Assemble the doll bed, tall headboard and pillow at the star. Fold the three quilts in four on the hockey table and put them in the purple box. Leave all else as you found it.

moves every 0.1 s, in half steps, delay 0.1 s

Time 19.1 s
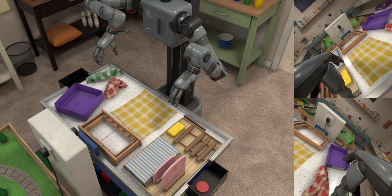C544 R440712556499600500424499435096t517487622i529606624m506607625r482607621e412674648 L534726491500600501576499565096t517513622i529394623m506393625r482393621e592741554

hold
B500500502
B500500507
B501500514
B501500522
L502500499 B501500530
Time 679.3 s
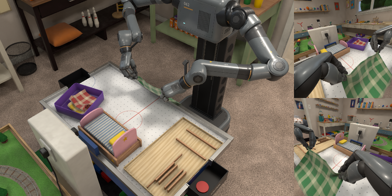C544 R476731536543587477455499411000t516540624i524550625m506550625r487547621e469682660 L515731497477588542588501547000t514459624i524448625m506448625r487452621e639693494

R464510465496510509500 L464510465493490504500
R463510463497508508500 L463508463493492504500
R464508462497508506500 L463508463493492504500
R464506462497506506500 L464508462495494503500
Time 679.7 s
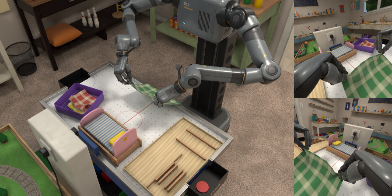C544 R468734528536589472448494415000t516540624i524550625m506550625r487547621e469689653 L507733489471589535585506553000t514459624i524448625m506448625r487452621e632698494

R464508465498506505500e493510465 L464506462495494503500
R461506464498506505500 L463504463495494503500
R463506463498506505500 L463506463495494503500
R463506463497506506500 L463506463495494503500
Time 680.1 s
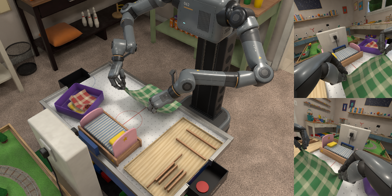C544 R460735520531590469445490417000t516540624i524550625m506550625r487547621e468692645 L499735481468590531582510556000t514459624i524448625m506448625r487452621e624700493

R464506465497508506500 L463506463495492503500
R466504466497508506500 L465504467493492504500
R469504471496508509500 L471504470489492506500
R478504480493510513500 L480502479487490509500
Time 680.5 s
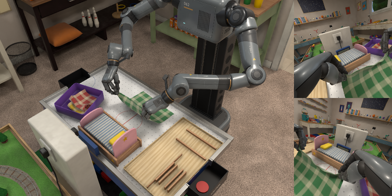C544 R451736511525590465441485421000t516540624i524550625m506550625r487547621e469696636 L490736472465590524579515560000t514459624i524448625m506448625r487452621e615703493

R505502504491506514500 L505502504487494509500
R528500528490502512500 L528500528489498508500e540518520
R535498536493500508500 L535498533492500506500
R530498532494500505500 L532498531494502505500
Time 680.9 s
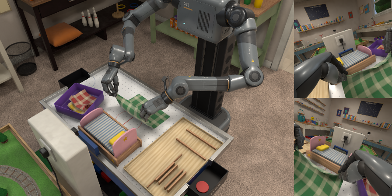C544 R452737513515590459440476424000t516539624i524550625m506550625r487547621e473702642 L492737473459590515575524561000t514459624i524448625m506448625r487452621e620707497

R520500521 L522500520
R514502513498498501500 L514504513499500503500
L506502508
R504500503
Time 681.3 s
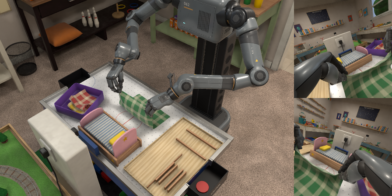C544 R456737517514589457441473424000t516539624i524550625m506550624r487547621e475703646 L496737477457589513575528560000t514459624i524448625m506448625r487452621e624708500

hold
hold
hold
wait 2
R504502503499502503500 L503502501498500501500
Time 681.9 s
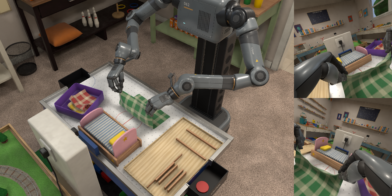C544 R456737517514589457441473424000t516539624i524550625m506550624r487547621e475703646 L496737478456589513575528560000t514459624i524448625m506448625r487452621e624708500

R506506503 L505506502496500500500
R513510507498504505500 L508510503494500501500
R514510510497504508500 L509512504495500503500
R518514513497506508500 L512516505493498504500
